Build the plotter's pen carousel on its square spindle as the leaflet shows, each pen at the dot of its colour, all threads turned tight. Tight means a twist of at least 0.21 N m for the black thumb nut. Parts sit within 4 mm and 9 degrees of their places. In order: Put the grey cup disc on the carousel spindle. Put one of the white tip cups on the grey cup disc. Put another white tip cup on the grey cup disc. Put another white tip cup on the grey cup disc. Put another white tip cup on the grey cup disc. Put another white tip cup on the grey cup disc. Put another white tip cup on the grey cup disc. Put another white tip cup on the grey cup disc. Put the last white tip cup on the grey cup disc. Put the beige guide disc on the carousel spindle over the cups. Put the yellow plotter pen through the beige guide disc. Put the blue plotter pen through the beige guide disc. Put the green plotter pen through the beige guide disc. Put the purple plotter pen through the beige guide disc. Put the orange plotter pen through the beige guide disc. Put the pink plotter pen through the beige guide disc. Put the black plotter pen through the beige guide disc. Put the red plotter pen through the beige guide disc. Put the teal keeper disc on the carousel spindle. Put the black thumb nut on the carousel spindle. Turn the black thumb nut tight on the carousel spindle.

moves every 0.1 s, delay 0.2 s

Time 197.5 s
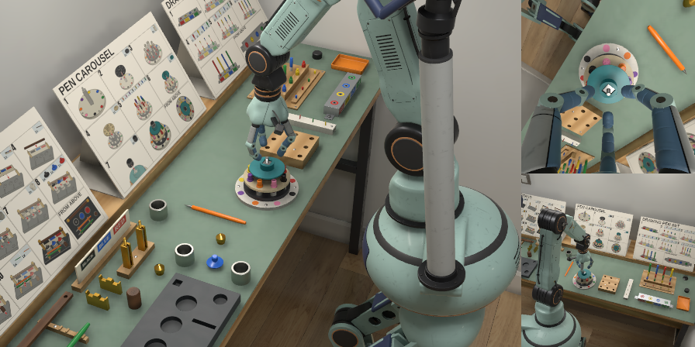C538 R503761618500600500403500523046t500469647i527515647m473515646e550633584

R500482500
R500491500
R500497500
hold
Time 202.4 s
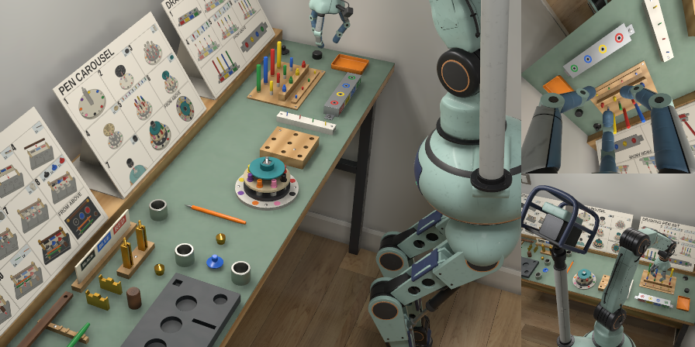C538 R543750735500600499401500487042t500471646i525514647m475514646e585640675

R499503554501488500500
R499505553501488500500
R499508552501487500500
R499514550501487500500
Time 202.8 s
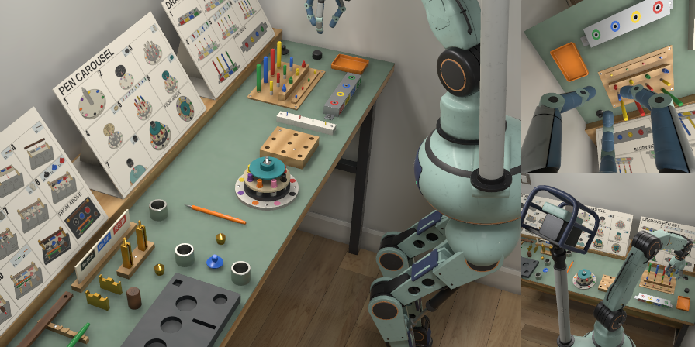C538 R543751758500600499405500468042t500471646i525514647m475514646e581650691

R500523547501487500500
R499534536501488501500
R499543524501490501500
R499546512501493500500
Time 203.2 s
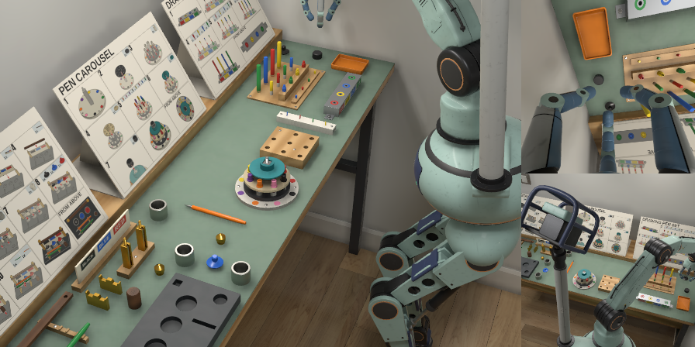C538 R543759776501600499412500453042t500471646i525514647m475514646e579662703

R499544504
R499534500
R500523499
R500511499
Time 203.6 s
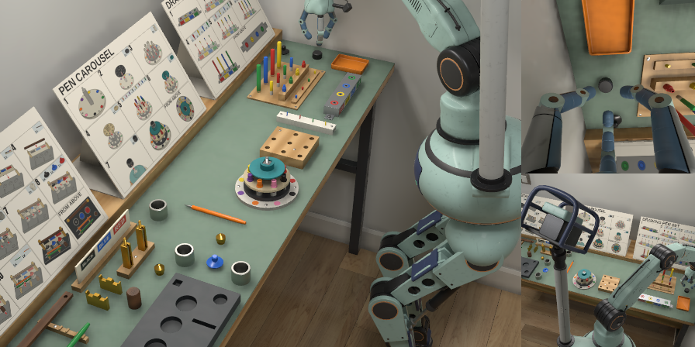C538 R542778781501600499416500445042t500471646i525514647m475514646e576674711

R500504499
hold
R500500500
hold
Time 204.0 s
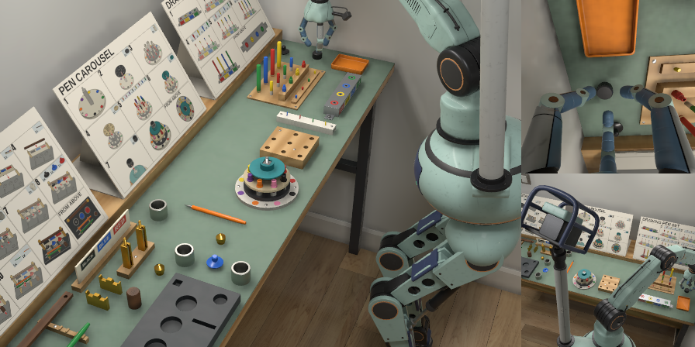C538 R542782781500600500416500446042t500471646i525514647m475514646e575677712

hold
R500501500
R500503501
R500505502
R500506502
R500505502
R500505502
